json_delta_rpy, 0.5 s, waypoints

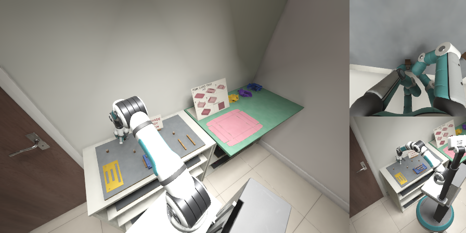R 731 -63 43, 14 -1 -99, 84 54 11, 29, tips 0 28 100, 25 -8 109, 9 9 146, -16 22 108, -10 -5 145. Base. Camera 1 126 854, 51 -53 -67, -72 -69 0

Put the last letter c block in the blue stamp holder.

{"arm": {"position": {"x": -22.7, "y": -2.4, "z": 42.2}, "rotation": {"roll": 0.4, "pitch": 0.7, "yaw": -11.2}, "grip": 0.09, "index": {"index_x": 0.3, "index_y": 0.6, "index_z": 0.7}, "middle": {"middle_x": -6.5, "middle_y": -6.1, "middle_z": -4.3}, "ring": {"ring_x": -0.4, "ring_y": -0.2, "ring_z": 0.4}, "little": {"little_x": 7.3, "little_y": 5.0, "little_z": -4.9}}, "base": {"forward": -0.1, "left": 0.1, "turn_left": 0.0}}
